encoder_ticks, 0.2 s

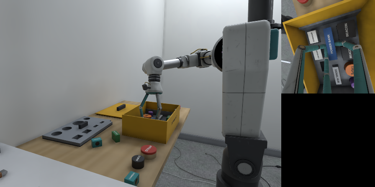R joints 94 73 -99 124 -82 76 -91, 357 -205 44, -11 23 -97, 74 -63 -23, 22, tips 0 -14 197, 26 17 200, -5 -6 199. Torso joints 286. Base. Camera 79 539 343, 42 -89 -19, -90 -43 2
3118,2883,922,3456,1110,2910,1012,22,0,-14,197,26,17,200,-5,-6,199,286,0,0,2048

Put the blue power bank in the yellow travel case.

3114,2885,924,3457,1108,2909,1010,8,0,-17,197,15,9,196,-1,-2,196,286,0,0,2048
